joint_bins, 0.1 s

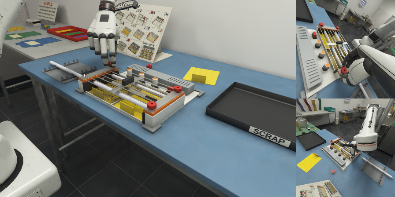R joints -23 43 62 -67 144 108, 593 159 89, 0 -2 -100, -80 -60 1, 34, tips 21 39 176, 34 95 177, 9 94 178, -14 58 94, -31 55 85. Torso joints 416. Base. Camera 69 -472 380, 67 55 -50, 64 -77 1

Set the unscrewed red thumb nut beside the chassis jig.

133 130 124 137 132 145 64 128 128 128 128 128 128 128 128 128 128 128 128 128 128 128 128 128 128 128
